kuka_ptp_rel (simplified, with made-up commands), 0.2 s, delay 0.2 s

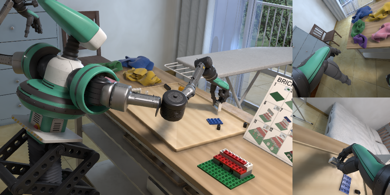R joints 94 55 -60 82 50 -84 52, 683 -389 72, 1 1 -100, 85 -52 0, 11, tips 15 33 124, 24 58 125, 7 59 125, -9 41 58, -21 40 53. L joints 114 132 -31 122 111 -110 21, 196 471 289, -2 0 -100, -90 -43 2, 96, tips 15 12 123, 21 -106 124, 4 -106 125, -13 -107 122, -28 -104 102. Torso joints 111. Base. Camera -658 -1230 719, 66 65 -39, 72 -70 5

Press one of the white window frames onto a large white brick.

R: PTP_REL {A1 0.07, A2 0.01, A3 0.05, A4 0.01, A5 0.03, A6 -0.09, A7 -0.06}
R: GRIP(0.0)
R: SET_ring({ring_x -0.1, ring_y 1.1, ring_z -1.0})
